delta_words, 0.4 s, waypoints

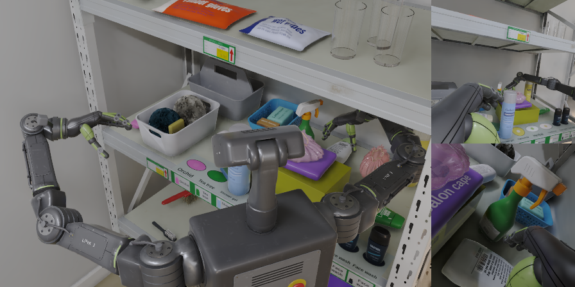R 431 976 1372, -7 99 -8, -75 -1 66, 96, tips 15 -12 123, 21 104 125, 4 106 126, -13 107 122, -28 104 102. L -282 756 1083, 80 54 -28, -55 47 -69, 89, tips 15 5 125, 21 -99 126, 3 -98 126, -13 -99 122, -28 -99 105. Base. Camera 1065, 0 58 81, 100 1 0

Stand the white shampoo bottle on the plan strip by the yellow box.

R down 35 away 5 tipaway 0t500500500i500500500m500500500r500499500l500500500 L up 1 tipaway 0 close 1t500500500i500501500m500501500r500501500l500500500 B500500500
